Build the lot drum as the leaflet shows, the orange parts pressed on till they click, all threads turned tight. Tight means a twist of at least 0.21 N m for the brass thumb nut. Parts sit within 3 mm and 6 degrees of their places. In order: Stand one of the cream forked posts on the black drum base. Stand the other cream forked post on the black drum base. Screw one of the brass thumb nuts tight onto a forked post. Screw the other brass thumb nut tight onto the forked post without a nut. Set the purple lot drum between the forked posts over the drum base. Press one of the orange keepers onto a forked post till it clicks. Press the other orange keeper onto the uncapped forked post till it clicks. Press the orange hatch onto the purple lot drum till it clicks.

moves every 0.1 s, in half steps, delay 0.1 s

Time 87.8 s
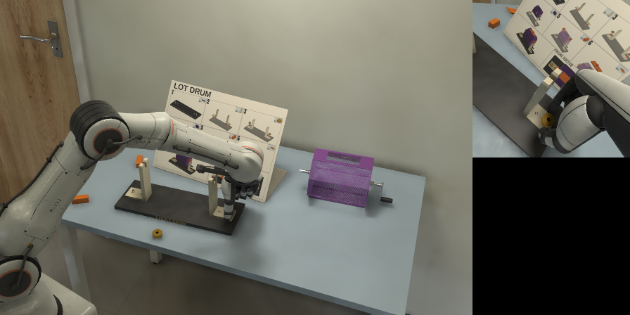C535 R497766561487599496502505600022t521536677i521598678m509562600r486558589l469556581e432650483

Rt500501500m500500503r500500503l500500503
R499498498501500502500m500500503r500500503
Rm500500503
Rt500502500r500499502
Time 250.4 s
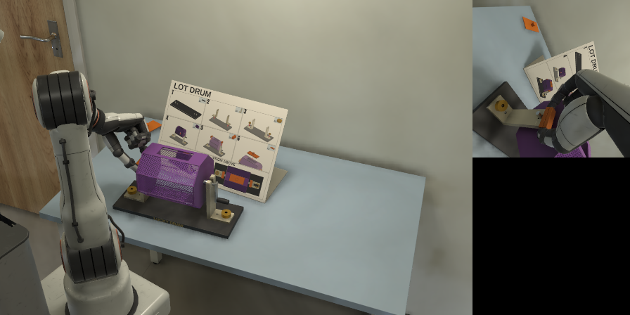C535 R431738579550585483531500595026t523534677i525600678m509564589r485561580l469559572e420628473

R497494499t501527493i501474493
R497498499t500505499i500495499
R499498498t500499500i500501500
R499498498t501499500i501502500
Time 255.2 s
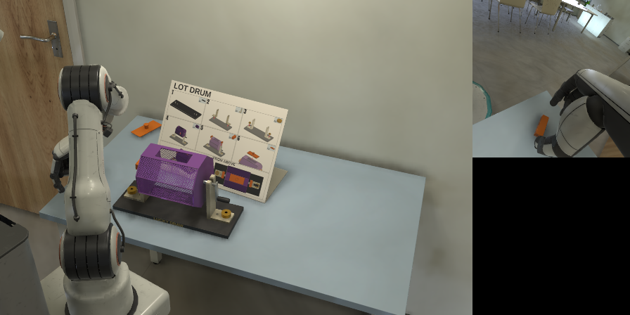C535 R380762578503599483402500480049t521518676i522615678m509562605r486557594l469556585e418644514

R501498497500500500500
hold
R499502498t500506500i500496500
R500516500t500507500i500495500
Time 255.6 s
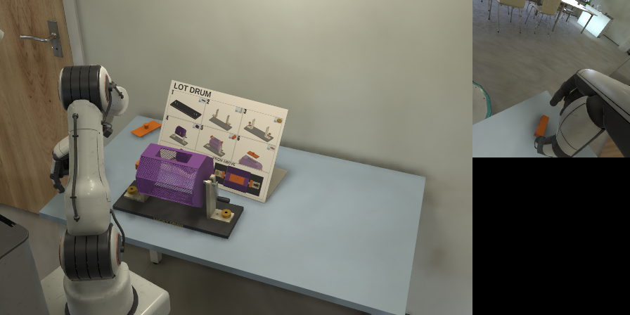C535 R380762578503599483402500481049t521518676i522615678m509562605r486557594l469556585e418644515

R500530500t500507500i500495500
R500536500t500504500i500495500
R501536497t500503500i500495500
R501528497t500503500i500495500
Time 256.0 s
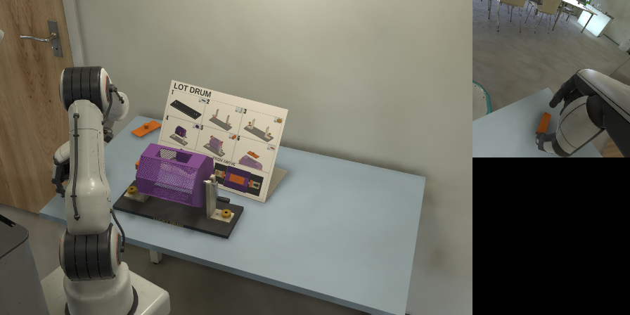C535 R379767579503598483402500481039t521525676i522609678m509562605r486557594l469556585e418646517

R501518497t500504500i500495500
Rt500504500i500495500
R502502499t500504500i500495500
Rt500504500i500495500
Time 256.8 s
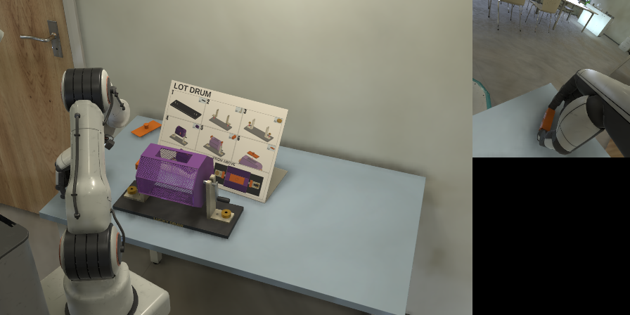C535 R380772579503599483402500481028t521531677i521600678m509561605r486557593l470556584e418648520

Rt501515497r500500496l501501496
Rt501516497i501485497m500500495r500500496l501501496
Rm500500495r500500496
Rr500501496l500501497
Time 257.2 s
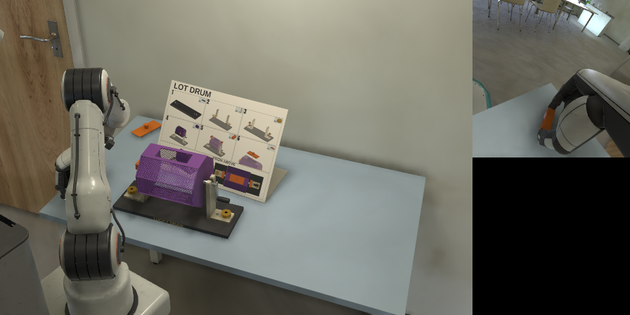C535 R380772579503599483402500481026t521532677i521599678m509561598r486557588l470557579e418648520

Ri502485497m500500496r500501496l500501497
R499496498m500500496r500501496l500501497
hold
R499496498m500501497r499501497l500501497
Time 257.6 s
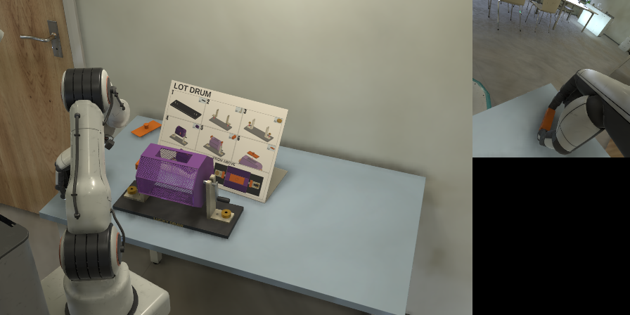C535 R379772579503599483402500481026t521532677i521599678m509561593r486558583l470558575e417648520

hold
hold
R501480497m500502498r500502498l500500499
R503456496500504500500
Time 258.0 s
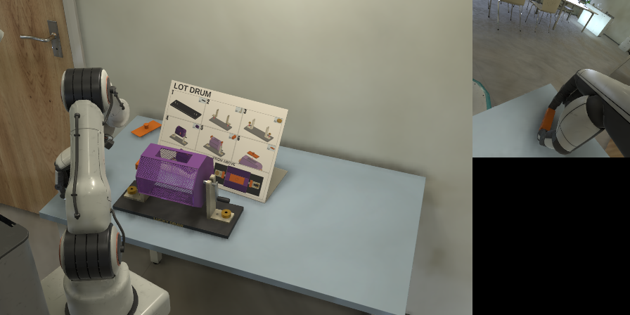C535 R379771579503599483402500481027t521532677i521599678m509562591r486559581l469559573e417648519

R514428493500512500500
R527410483500520500500
R554404469500532500500
R576408455500542500500
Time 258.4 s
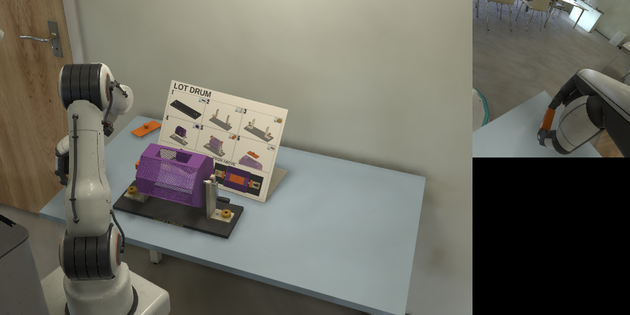C535 R383756577501599484400500492028t521532677i521599678m509564589r486560579l469559572e420641510

R594418446498548501500
R600432441497552499500
R603438439496558497500
R605438438496562497500
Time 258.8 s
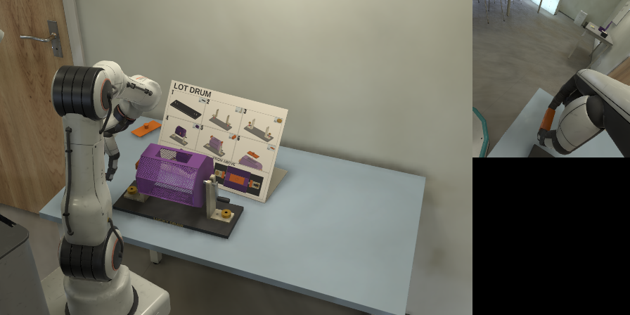C535 R404739565494599485405499530028t521532677i521599678m509564589r486560579l469559572e426630484

R608438443497564499500
R612438450497566499500
R616438463496566497500
R620436475495568496500
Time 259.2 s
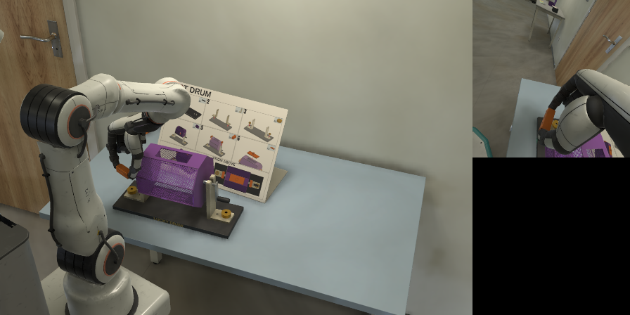C535 R426726555486598489430498572028t521532677i521599678m509564589r486560579l469559572e421627458

R620438491495566496500
R620436505496566497500
R620438513496564497500
R620440518498562496500
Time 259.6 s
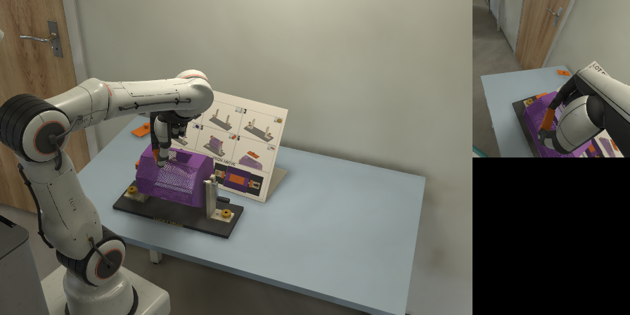C535 R452712554481598496474499596028t521532677i521599678m509564589r486560579l469559572e413628450

R624450521498558496500
R625470522498554496500t500516497r500501500
R602526518498548496500
R573580514500542496500
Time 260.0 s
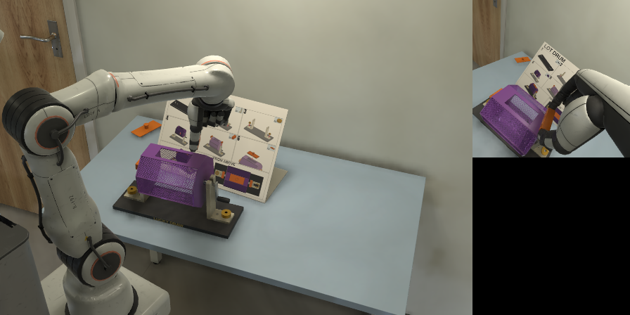C535 R477704559481598503515500599028t521532677i521599678m509564589r486561579l469559572e414628454

R540600506500532496500
R514586501502518495500
R500570500502508495500
R499552498
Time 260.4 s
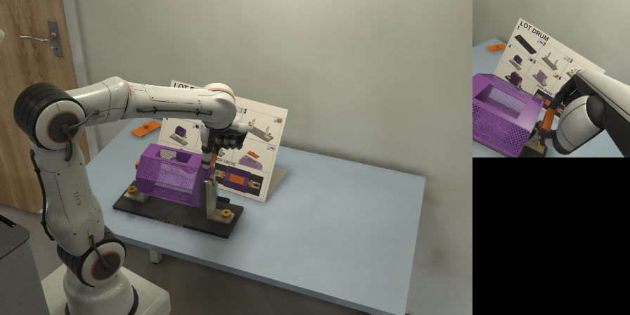C535 R484723561482598506534501594028t520532677i521599678m509564589r486561580l469559572e418627458

R500538500
R500530500
R499518498
hold
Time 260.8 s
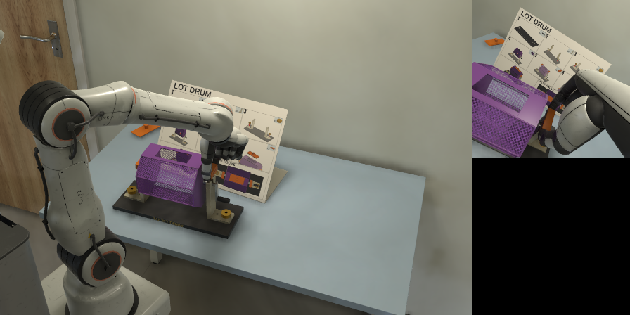C535 R484731561483598506534500594028t520532677i521599678m509564589r486561580l469559572e420627459

hold
hold
R500506500500504500500
R498514501500508500500
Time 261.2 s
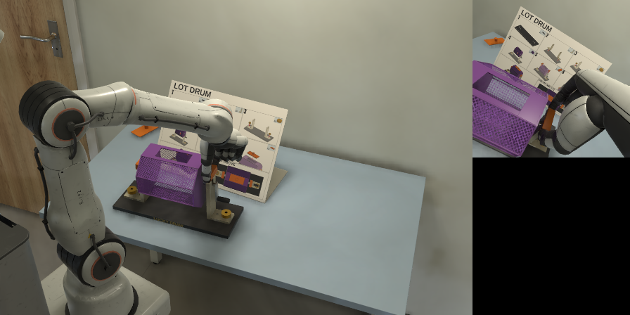C535 R484731561484598506535500594028t520532677i521599678m509564589r486561580l469559572e420627459

R498516501
R500512500
R502510499
R499510498
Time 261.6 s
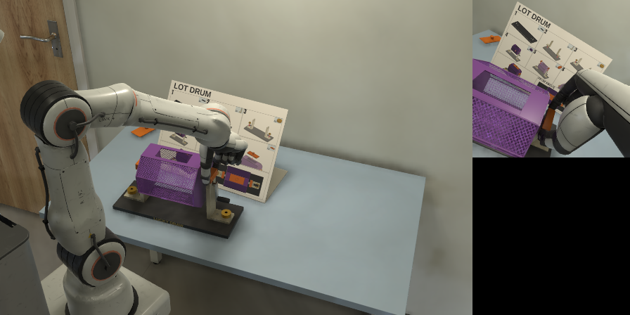C535 R484734561484598507538500593028t520532677i521599678m509564589r486561580l469559572e421627460

R499512498
R499514498
R499514498
hold
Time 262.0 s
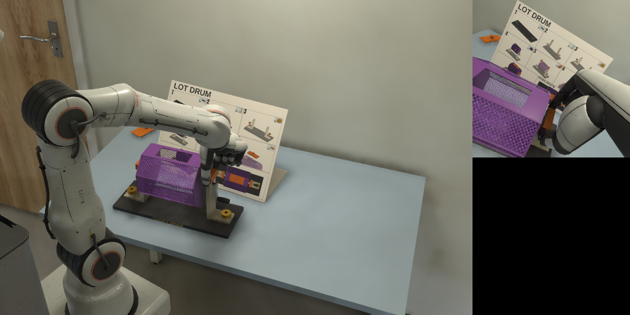C535 R484735561484598507538500593027t520533676i521599678m509564589r486561580l469559572e421627460

hold
hold
hold
hold
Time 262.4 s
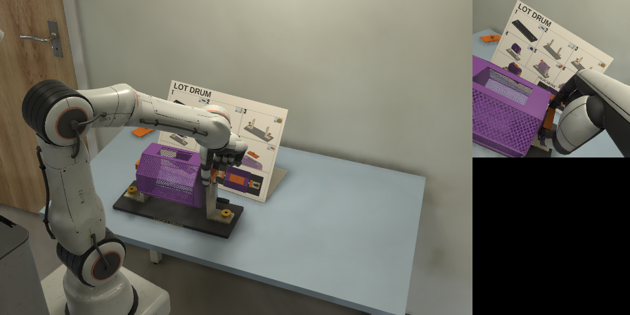C535 R484735561484598507538500593027t520533676i521599678m509564589r486561580l469559572e421627460

hold
R499500498
R499490498
R499484498
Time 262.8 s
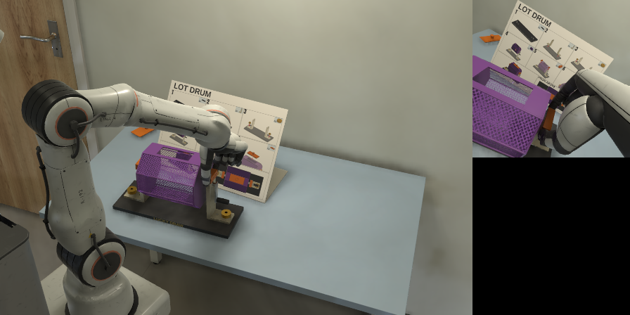C535 R484735561484598506538500593028t520533676i521599678m509564589r486561580l469559572e421627460

R501480497
hold
hold
hold
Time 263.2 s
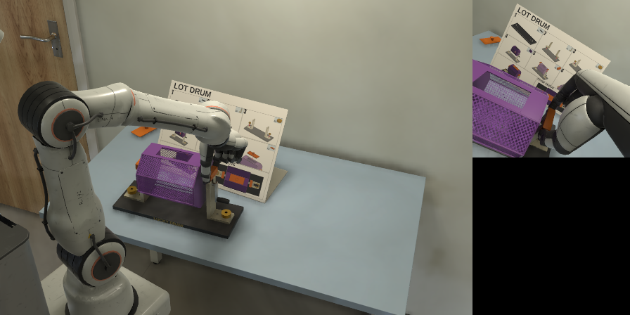C535 R484732561484598507538500593028t520532677i521599678m509564589r486561580l469559572e420627459

hold
hold
R498498501
hold
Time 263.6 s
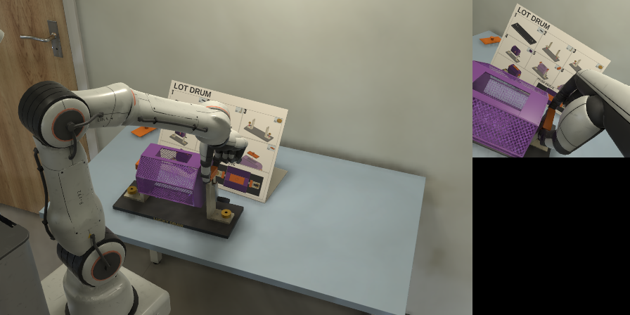C535 R484732561484598507538500593028t520532677i521599678m509564589r486561580l469559572e420627459

R500500500
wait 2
R496500497500500496500t502515497
R496500497500500491500
R495502496500500487500
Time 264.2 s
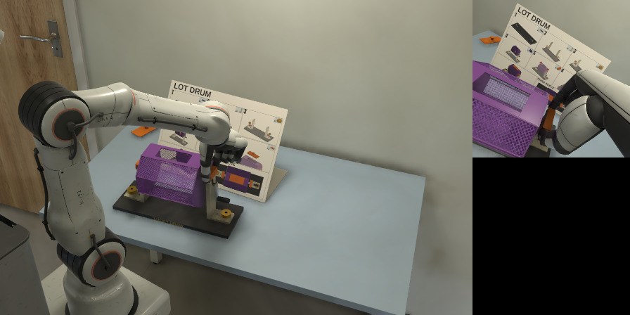C535 R484733561485599507538500593028t520532677i521599678m509564589r486561580l469559572e419627459

R496502497500500487500
R496504497
R499510498
R500512500
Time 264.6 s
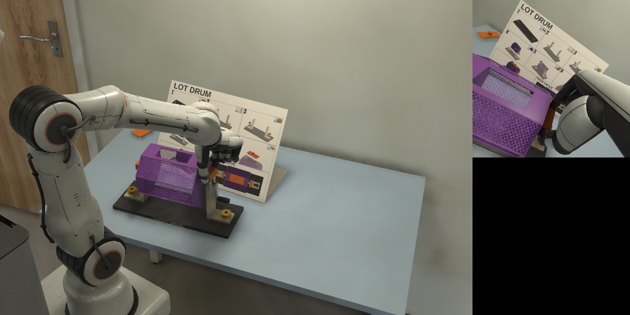C535 R483733560493600506538497593028t521532677i521599678m509564589r486561580l469559572e417627456

R500510500
R501510497
R501510497
hold
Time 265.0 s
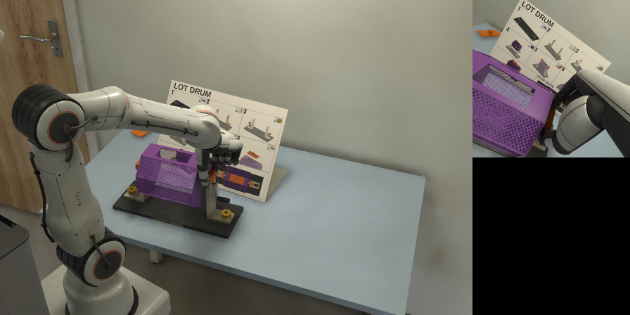C535 R483736560493600506538497593028t521532677i521599678m509564589r486561580l469559572e418627457

R499502498
hold
hold
hold
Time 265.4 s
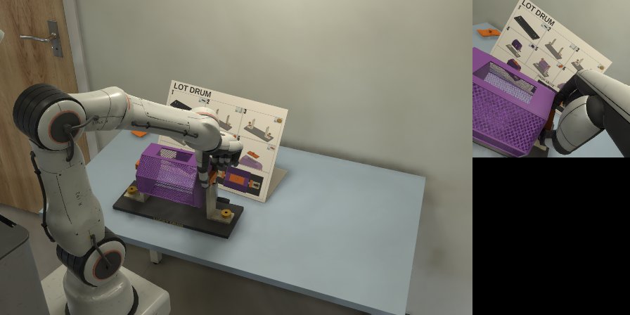C535 R483737560493600507538497593028t521533677i521599678m509564589r486561580l469559572e418627457

hold
hold
hold
hold
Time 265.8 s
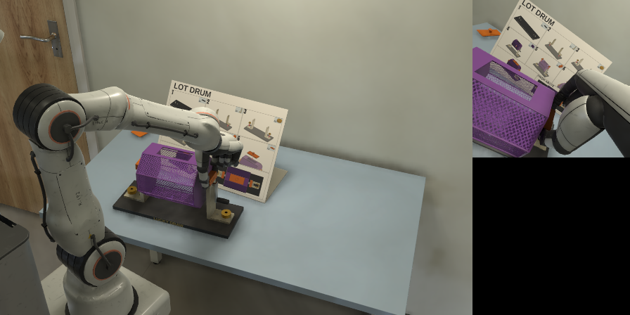C535 R483737560493600507538497593028t521533676i521599678m509564589r486561580l469559572e418627457

R501502497t502520496i502481496
R501504497t504533491i505468491m500500502r499500501l501500501
R499508498t505543486i507459486m500500501
R499514498i506458485l501500500
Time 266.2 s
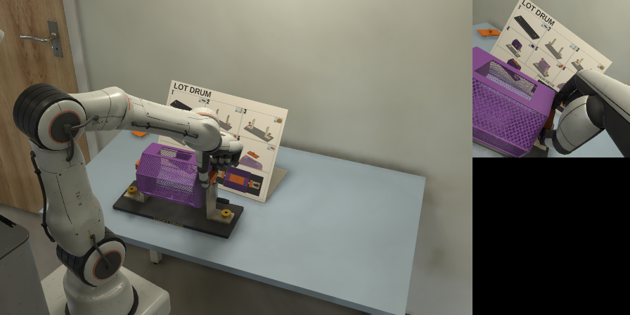C535 R483737560493600507538497593027t521533676i521599678m509564590r486561580l469559572e418627457

R499518498t505543485i504457484m500500499r500500499
R497524499l500500499
R499526498m500500499
R499526498
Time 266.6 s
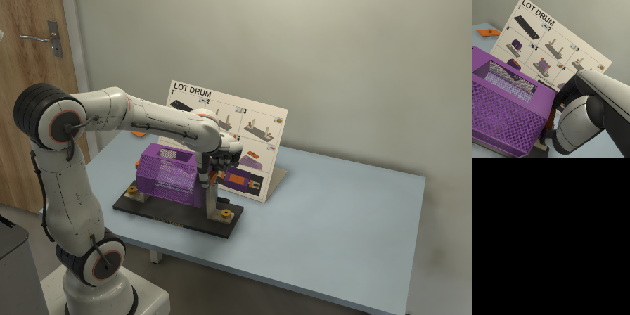C535 R483737561493599507538496593026t521533676i520598678m509564590r486561580l469559573e419627458

R499514498
R499504498
R499496498
R501490497
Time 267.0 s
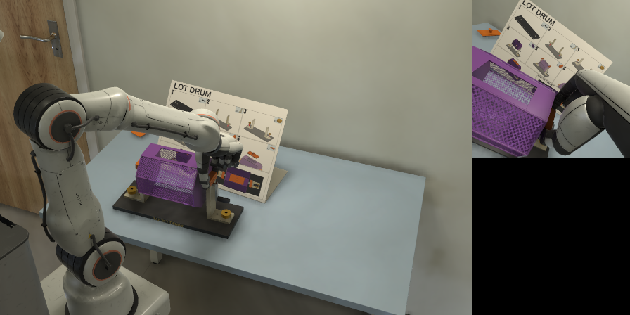C535 R483737561493599507537496593026t521533676i520598678m509564589r486561580l468559572e419627458

hold
hold
hold
hold
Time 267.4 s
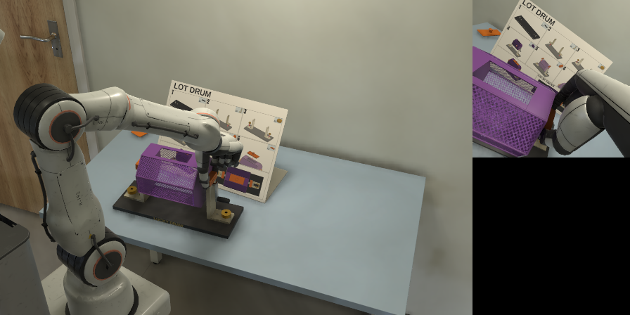C535 R483737561493600507537497593026t521533676i520598678m509564589r486561580l468559572e418627457

hold
hold
hold
hold
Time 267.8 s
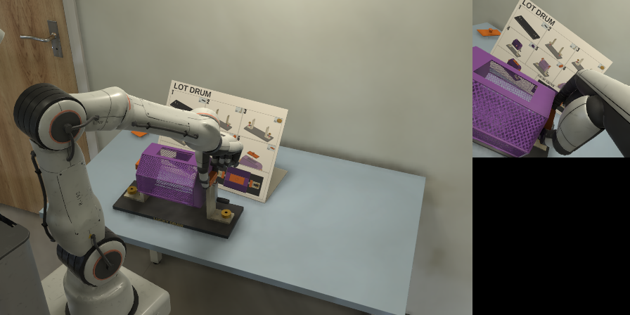C535 R483737561493600507537497593026t521533676i520599678m509564589r486561580l468559572e418627457

hold
hold
R501496497t503525494i504476494
R501498497t500502500i500498500
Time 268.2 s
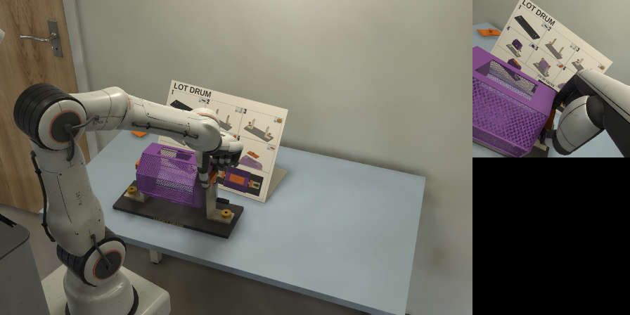C535 R483737561493600507537497593026t521533676i520599678m509564589r486561580l468559572e418627457

Rt500499500i500501500
Rt500499500i500501500
Rt500498500i500501500
R500500500t500498500i500501500
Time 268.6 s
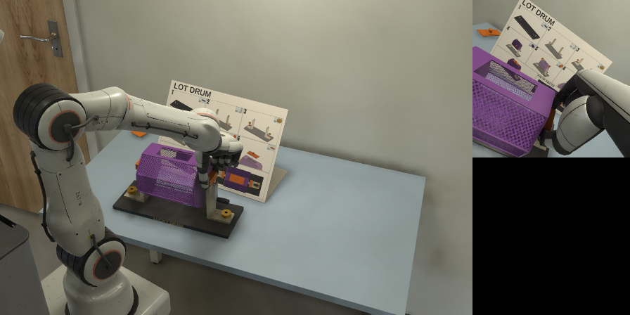C535 R483737560493600507538497593030t521531676i520601678m509564589r486561580l468559572e418627457

Rt500492500i500507500m500499505r500498503l500499502
Ri501509500m500498510r501495505l501497507
Rt501495500i501505500m500497511r500498509l501498505
R501490497t501499500m500500509r500499505l502497505
